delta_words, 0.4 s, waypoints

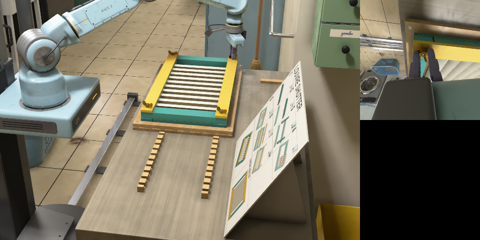R 196 697 1809, -1 100 1, 17 1 -98, 14. Base. Camera 773, 0 47 88, 100 0 0

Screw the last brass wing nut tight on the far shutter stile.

R up 5 away 1 tipaway 0 open 7 B500500500
